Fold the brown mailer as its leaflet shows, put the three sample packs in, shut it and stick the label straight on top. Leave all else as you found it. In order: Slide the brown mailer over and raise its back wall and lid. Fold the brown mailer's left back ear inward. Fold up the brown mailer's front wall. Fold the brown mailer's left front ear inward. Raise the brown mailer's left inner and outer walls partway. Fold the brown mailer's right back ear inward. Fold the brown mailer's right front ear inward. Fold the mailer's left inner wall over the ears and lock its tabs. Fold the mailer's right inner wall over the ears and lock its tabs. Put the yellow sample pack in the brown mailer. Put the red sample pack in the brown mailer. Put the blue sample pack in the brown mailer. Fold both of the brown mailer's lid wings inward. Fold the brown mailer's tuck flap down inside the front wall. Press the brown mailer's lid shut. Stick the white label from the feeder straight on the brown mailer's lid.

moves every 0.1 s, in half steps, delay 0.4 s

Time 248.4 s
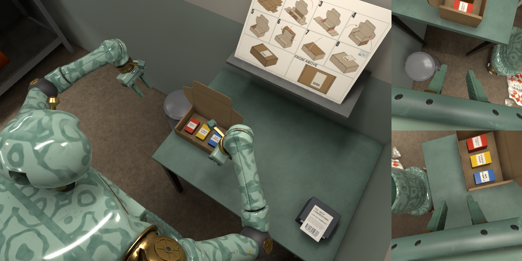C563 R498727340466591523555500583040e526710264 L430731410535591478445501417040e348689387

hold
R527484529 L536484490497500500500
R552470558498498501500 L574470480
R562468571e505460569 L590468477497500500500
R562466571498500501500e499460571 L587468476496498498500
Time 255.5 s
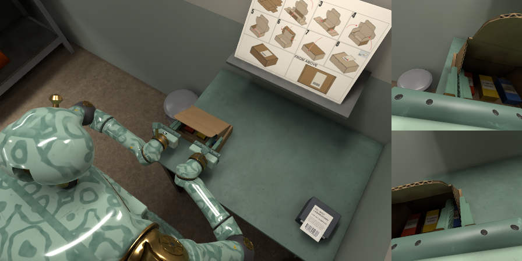C563 R504740362554529579583500444014e514723257 L466748385554527580583500444002e376712376

R536470483467446523500e610364463
R532464486465446521500
R525458489466450518508
R516448497464456501500
R505438506462462477508
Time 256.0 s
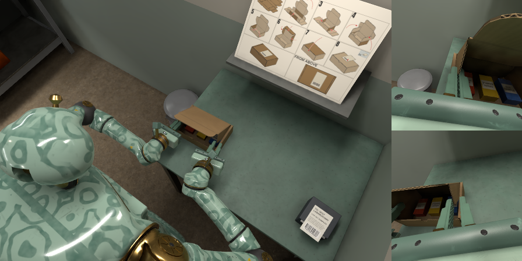C563 R503734352530545584594502465014e529710246 L466747385554527580583500444002e376712376

R492438512462464461500
R483442517461464457508
R475452523466464456500
R466464531473462452506
R458478538479458450500
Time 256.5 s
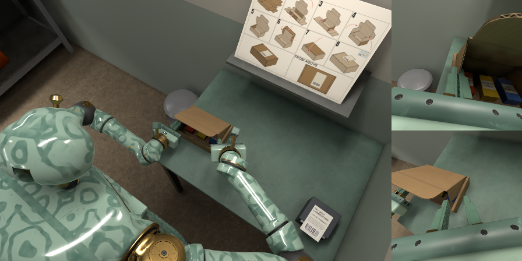C563 R508723350495573568600500508029e544680248 L466747385554527580583500444002e376712376

R454488541482456450507
R452494540484458453500
R452498540484458453500
R462514532487470466500
R471534522496486485500
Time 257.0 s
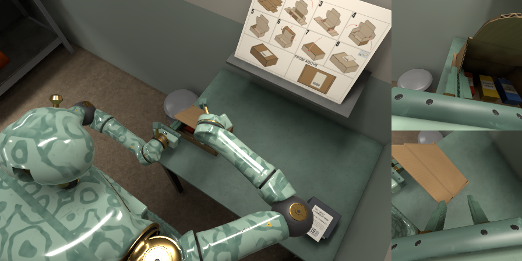C563 R500712357511588546582465546043e541666277 L466747385554527580583500444002e376712376

R480544504
R483544486500500500503
R485546482
R491552489
R501552502
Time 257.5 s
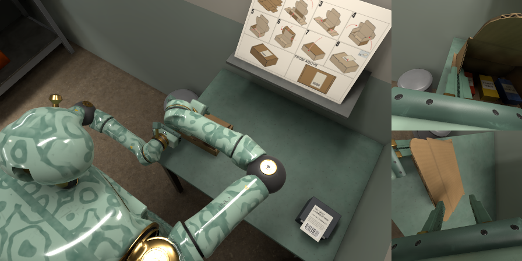C563 R489715367528587541548450572050e529663298 L466747385553527580583500444002e376712376

R510548512500500503496
R515540521
R523532530500500500487
R515520521
R503506503
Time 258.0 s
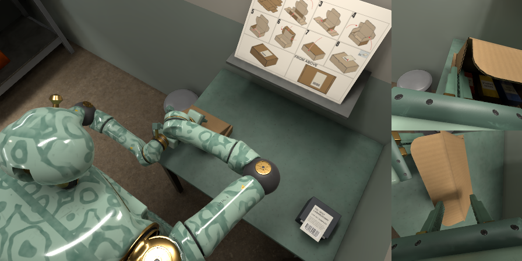C563 R487727365529586541548450572052e528671298 L466748385554525580583500444002e376712376

R496500493503502500500
R498500494503502500497 L499498496
R500500497501502502508
hold
hold
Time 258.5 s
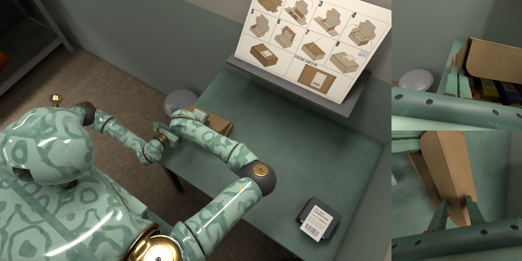C563 R490734370528587541548450572036e527676298 L466747386552527581584501446002e377712376

R502500499500500500490
hold
R500504497500502500507
hold
hold
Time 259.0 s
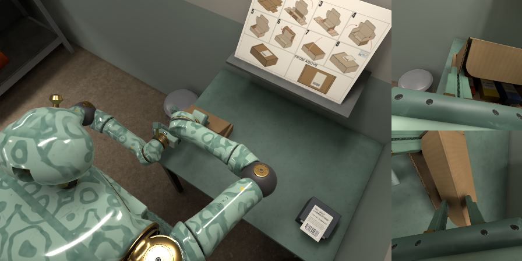C563 R489734369528587541549450572035e527676298 L466747385553527581583501445002e377712376

hold
R499498498500500500500 L500498500500500500500
hold
R500500500
L499500498
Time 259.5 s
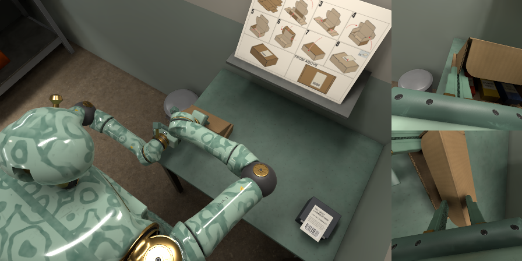C563 R489734369529586541548450572036e527676298 L466748385553527580583501445002e377712376

hold
R504500502501498502500 L499500498500500500510
R508500506501494502500
R512500508501494502496 L489494481
L468486449
R504500502 L459476445495508504500e466506497
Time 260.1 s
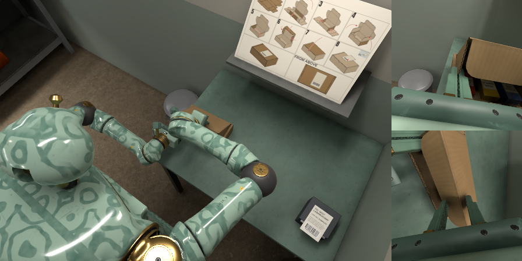C563 R489734369528587541548450572036e527676298 L466747385553527580583501445001e377712376

R500506497 L470476483486520514500e464460538
R499512496 L480480514478528524500e459424563
R499514496 L484480521475530526500e458410562
R497514497 L483478520473530527500e458404556
R498514494 L483478520473530530500
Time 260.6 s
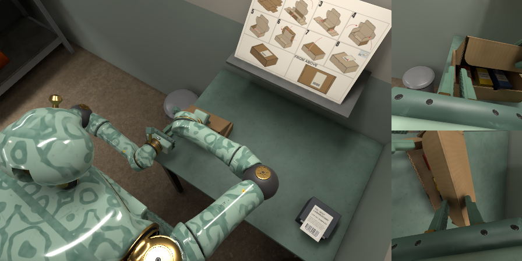C563 R490734370526587543545450574033e528676297 L460744377555532577581502442011e372714374

R498516494 L483478520473532530500
R499514496 L483478520473532527500
R497510497 L486480514478524521500
L494488508488512510500
hold
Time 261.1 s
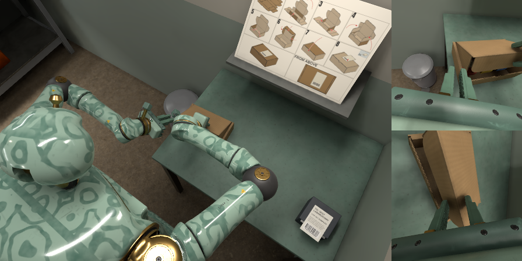C563 R490737369526586543545450574033e528678296 L455739383561562549560504420011e361691389

hold
hold
hold
hold
hold
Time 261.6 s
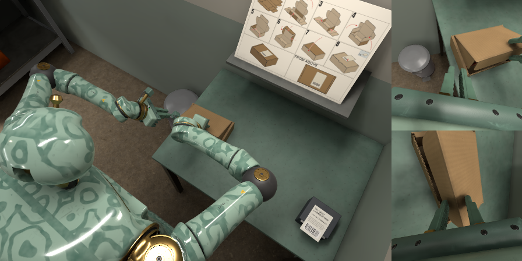C563 R489739368526586543545450573033e528679296 L453736385559574532548500412011e355676393

L502500499
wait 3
R500512500500498500500 L500498500
R501522502500498500504
R503526500
R502524499
R500520497
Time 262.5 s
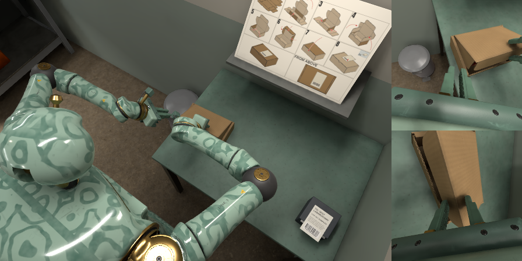C563 R489739368526586543545450574033e528679296 L453736385559574532548500412011e355677393

R502520499
R502520499497500503497
hold
hold
hold
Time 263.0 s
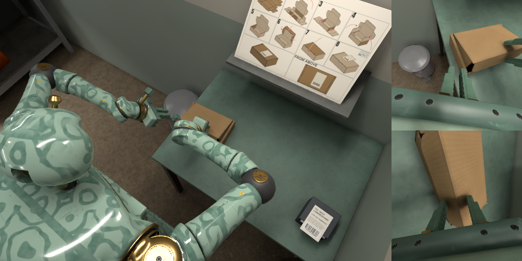C563 R489742369527585545544448573040e527682296 L453736385559574532548500412011e355676393

hold
L513512510495520519500
L527524519491542536503e551444517
L534526521489548540500
L532522523488548539493
L532522523489548540500
L531524521491548539500
L528526515490544535500
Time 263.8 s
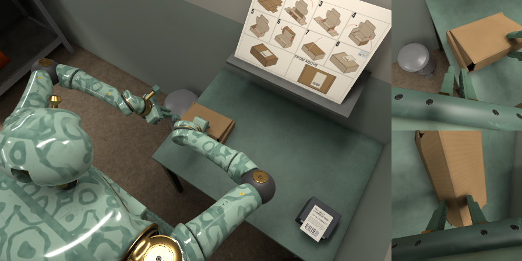C563 R489742369527585545544448573040e527682295 L455739387552583521533503406015e361671395

L525526511490534529495
L517530504494520518500
R502516499 L508532501
R501506502 L502522499
R504496505494500502504
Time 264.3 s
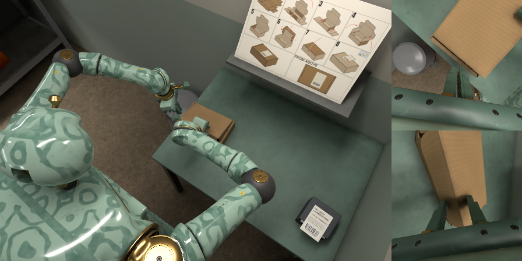C563 R489742369527585545544448573040e527682295 L464745393523597495489498401005e384665395

R505492509
R506496510500500500507
R506502510
R505506509501500502510
R503514503500500500500
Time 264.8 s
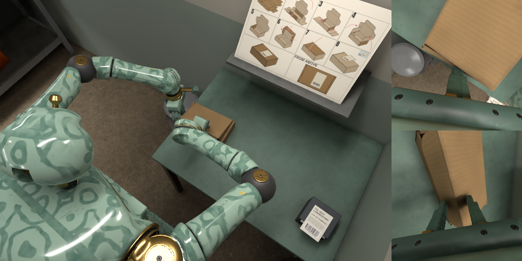C563 R490742369526586543544450574036e527681296 L466751393514599491480494402000e392669393

R499520498
R497514497500500500490
R499506498500500500490
hold
hold
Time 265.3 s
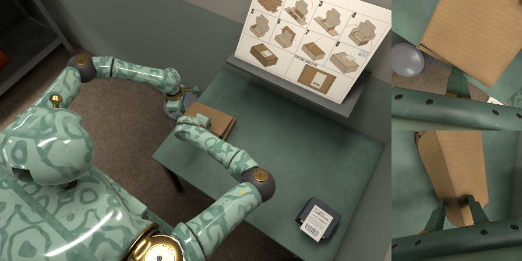C563 R491743371526587543544450574044e527681296 L467751393515599491480494402000e392669393

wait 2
R501494502501498502500 L500508500503498503500
R504488502501496502500 L500512500505494509500
R504486502500494500503 L500516500506492510500
R505486503500494500500 L500520500506494510500
R506480508500496500500 L498522501504496507500
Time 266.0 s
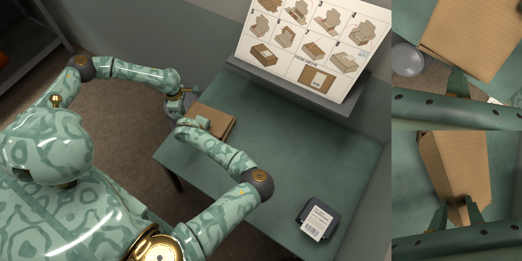C563 R491744370526587543544450574035e527682296 L466751393515599491480494402000e392669393

R509478514500498500497
R510488515
R509500516502500499494
R507506515
R507508515 L497522500
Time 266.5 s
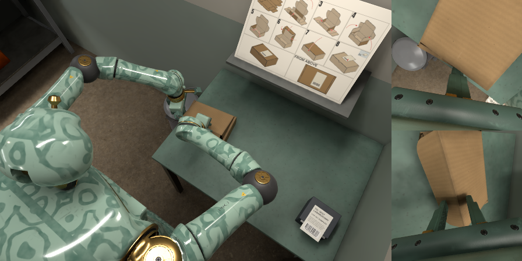C563 R491740371523587544541450576038e528680295 L467751393509600497485498401000e396667391

hold
hold
hold
hold
hold
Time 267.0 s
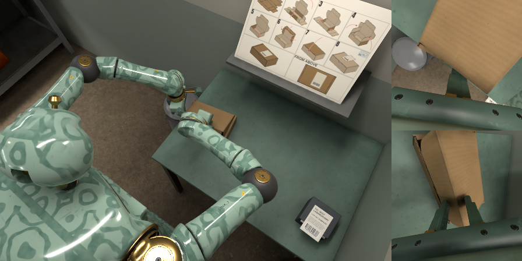C563 R493739374523587545541450576032e528679296 L467751393509600497486498401000e396667391

L497526500
L496530498
R503506503509498495500
R501510502516496491500 L496532498
R503514500518498490500
R501516502516500491500
R501520502514500491500
R500524500510500494500
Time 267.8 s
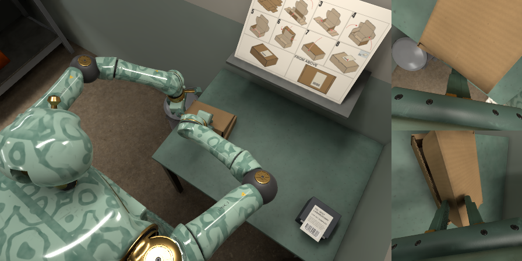C563 R493739374524584549539446575032e528680295 L467751393509600497486498401000e396667391

R500518500
hold
R503506503
hold
R501506502498500501509
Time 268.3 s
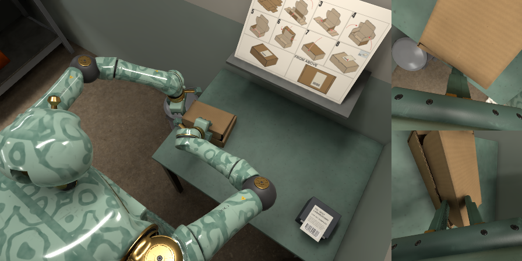C563 R492743373530575559534434567033e528686292 L467751393510600497486498401000e396667392

R498508494490500506500
R494512487481500511508 L494526500
R494520487484500509500e500490506 L492498499502494499500
R498526491488500505500 L487470500502486490500
R499524493493500504500 L484456500506472476500
R496524493493500504500 L481462495511462467500
R499526493493500504500 L479474491510460463500
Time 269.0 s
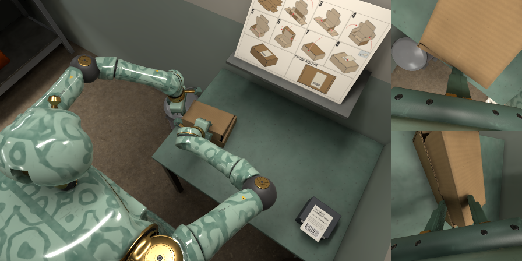C563 R492744371526580553536440572043e528685292 L467751393509599497486498401000e396667392

R499526493493500504500 L481478490509460461500
R499516496 L481478490510458463500
L481478490510458463500
R499502498 L481476490509458461500
L482478491509460464500
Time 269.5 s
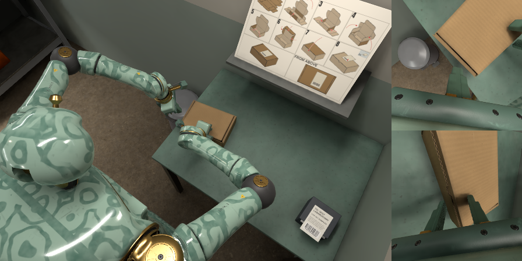C563 R491751369523585547538448576043e527686293 L462743392531594509514505401000e380661396

L489486496506474476500
hold
hold
hold
hold
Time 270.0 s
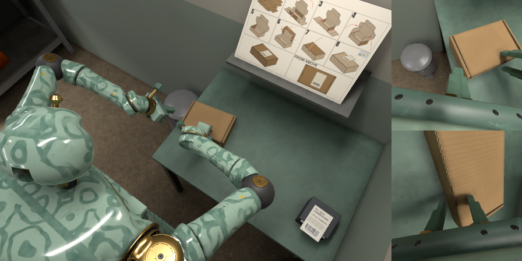C563 R491753369523586545539449577043e527687293 L457736389554577534552501415000e364669395

hold
hold
L499502498
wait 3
R495462494
R494424490
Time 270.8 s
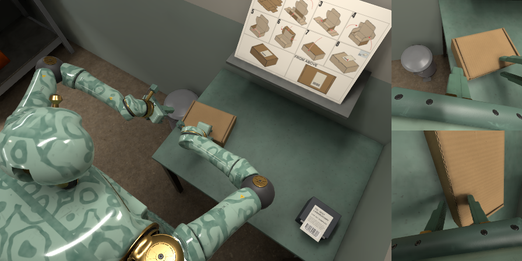C563 R491753369523586545539449577043e527687293 L457736389555575537555500417000e363671395

R498408494
R499414498
R500444500 L500500500
hold
hold
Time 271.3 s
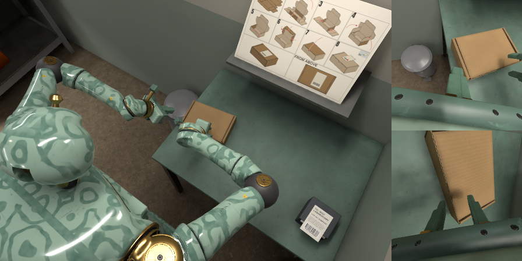C563 R491743367522586545539450577043e529683293 L457736389555575537555500417000e363671395

hold
L500486500
L499476498
L499484498
hold
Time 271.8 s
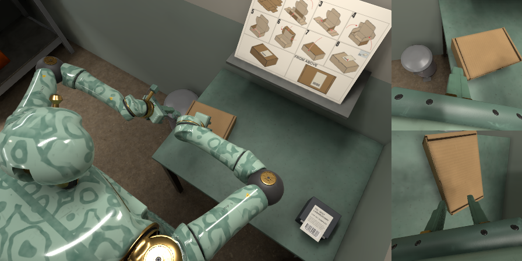C563 R491733367522586545539450577043e531676293 L457736389555575537555500417000e363671395

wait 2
R500500500
R500512500e501520502 L502512499e484560493
R498530501498500501500e505550503 L502530499e472626485
R500538500e508568504 L497542503e472648476
R500530500e507564502 L497534503e478634471
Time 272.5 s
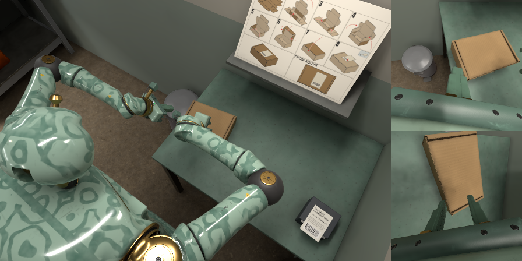C563 R491733367522586545539450577043e531676293 L457733389555575537555500417000e363670395

R499514498502500499500e503546500 L497514500e486608465
R499500498e499522498 L496500498e493568470
L497496500e496526483
hold
hold
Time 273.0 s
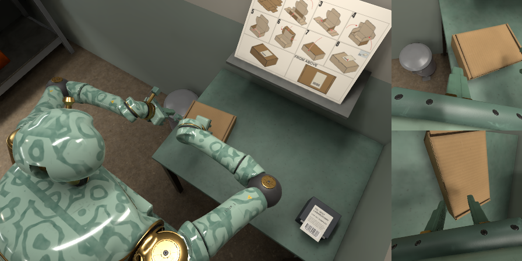C563 R491741368522587544539451578043e532689294 L457741390555575536555500417000e357698391

hold
R530498461518506487500
R562494422536514475500
R572492406544516471500 L500498497501500502500
R572494406545516470497
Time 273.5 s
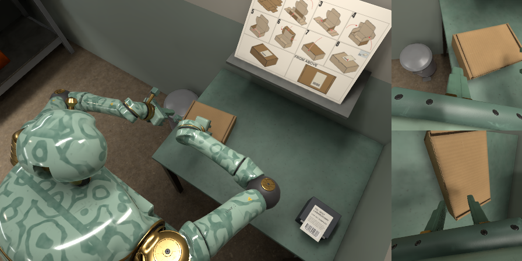C563 R491741368522587545539450577043e532692294 L457741390556574537555500417000e356706387

R577496402545518470500 L500500500
R582494395544518471500e520508374
R580494393535514476500e518482378
R576496397524508482497e512464383
R569498408512504490500
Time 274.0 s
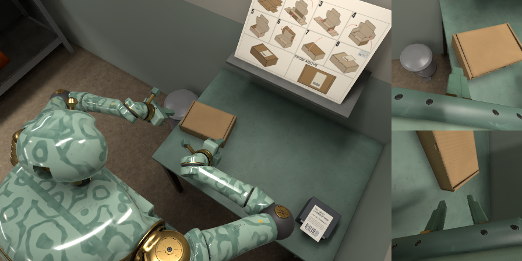C563 R505740349543563564533423554040e540697272 L457741390555575537555501417000e356706387

R562498419
R562498422
R564498418500502500496
R566498414
R569498411
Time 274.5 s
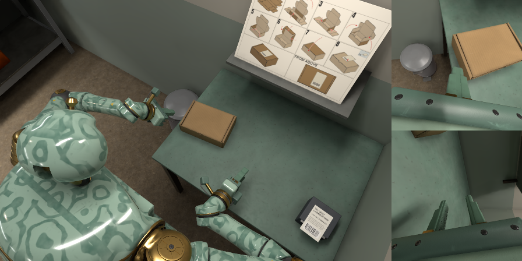C563 R527739322560534573522406526037e544691238 L457741390555575537555501417000e356707387

R570498410
R569500408500500500497
R569498411e446452436
R570498410500500500496e448462447
R572498408e455468459
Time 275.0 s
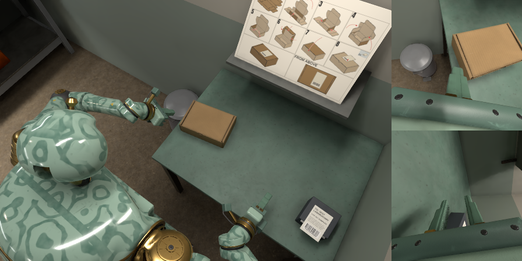C563 R545739299560534572522406526033e537674209 L457741390555575537555501417000e356707387

R566500414
R539500447
hold
hold
hold
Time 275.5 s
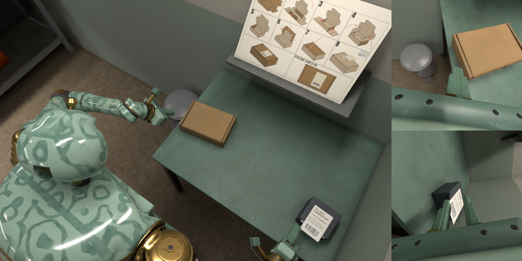C563 R565739275560534572522406526026e523661193 L457741390555575537555501417000e356707387

hold
R500498500
R503510503506500495500
R508528506517500486500
R510536512521500482500
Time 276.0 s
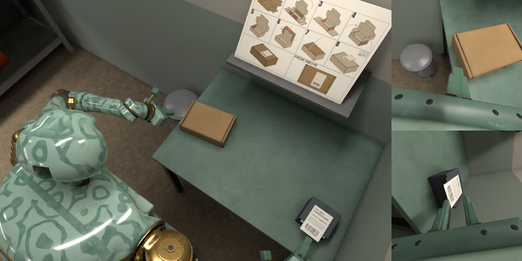C563 R570739268560534572522406526026e521659191 L457741389555575537555501417000e356706387

R513530515517500486500
R514520517511500491500
R515510518
R517504520
R517502520
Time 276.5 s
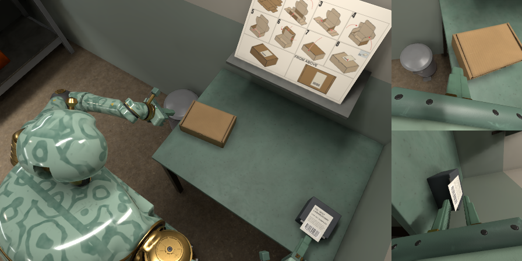C563 R572745270563519576513402515026e528667197 L457741389555575537555501417000e356706387

R513502515
hold
hold
R500498500500500500474
hold
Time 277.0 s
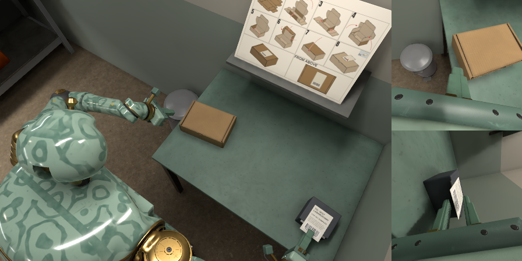C563 R576747275563515576510401511026e534672205 L457741390555575537555501417000e356706387

hold
hold
hold
hold
R496486495500500500500 L508498501498508504500
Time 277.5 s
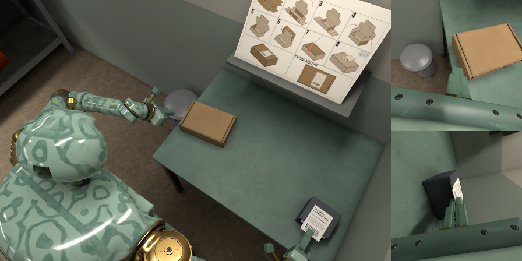C563 R577747276563515576510401511000e534672206 L457741390555575537555501417000e356706387

R493468495502500499500 L515496503499514508500
R485450489508500494500e482476476 L518494503499518511500e512492508
R478442495512500490500e486476483 L518496503499518511500e523484512
R459462529509498492500 L518496503499516511500
R443484566505494496500 L518496503499518511500
R436496582502494499500 L517496504499518511500
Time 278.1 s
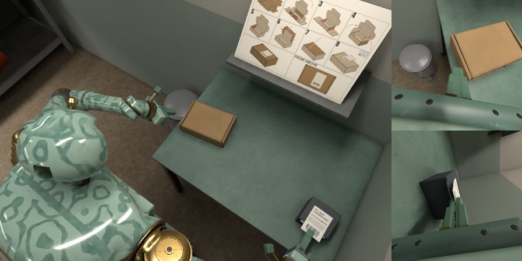C563 R576744275563515576510401511000e532671203 L459740390555576534551502414000e358705388

R431500586500494500500 L517494504499516511500
R428500592500492500500 L519494505499516511500
R426500596500492500500 L519496505499518511500
R425500594500494500500 L517496504499518511500
R425500594500494500500e529550585 L517496504499516511500
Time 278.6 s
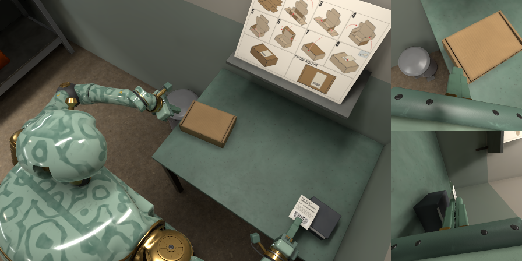C563 R564736286562506578504400505000e534671204 L464740391551583524535506406000e365701391

R423500595500492500500 L518496503499516511500
R426500596500492500500 L518496503499518511500
R425500594500494500500e506556597 L518494503499518511500
R425500594500494500500e498552601 L517494504499516511500
R425500594500492500500e489550598 L517494504501516510500
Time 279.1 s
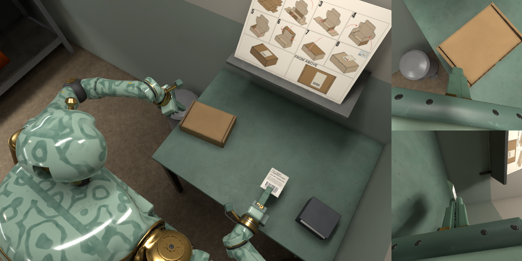C563 R544736312557507582504400505000e542683223 L469739392545588516518508402000e373698393

R425500594500492500500e480548598 L518496503501518510500
R425498594500492500500e472544597 L518496503499518511500
R425498594500494500500e465540595 L518496503499516511500
R427500593500494500500e459534594 L518494503499516511500
R425500591500492500500e455526590 L515496503499518511500
